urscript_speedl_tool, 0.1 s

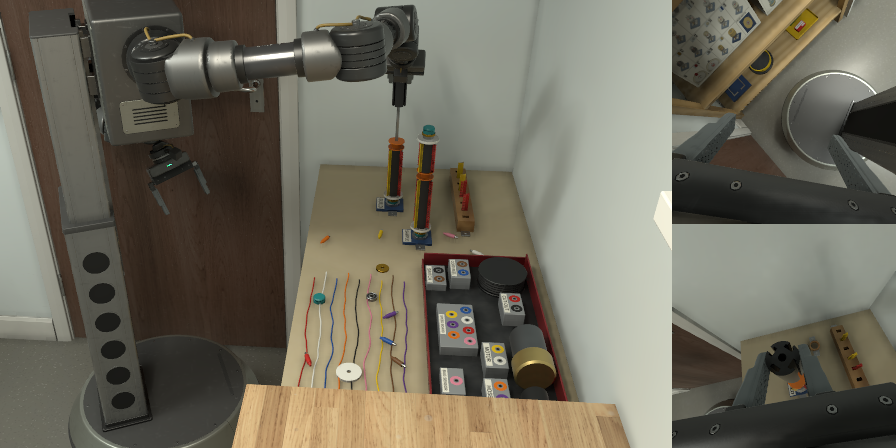R 168 670 1759, 7 70 71, 100 0 -9, 35. L -393 1006 1721, 40 89 -22, -83 25 -49, 110. Base. Camera 1814, 1 53 85, 100 -1 0

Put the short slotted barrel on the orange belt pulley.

speedl(in_tool([0.000, 0.000, 0.000, 0.00, 0.00, 0.00]), a=5) # right
rq_move(193) # right
speedl(in_tool([0.000, 0.000, 0.000, 0.00, 0.00, 0.00]), a=5) # left
rq_move(0) # left
set_base([0.000, 0.000, 0.00])
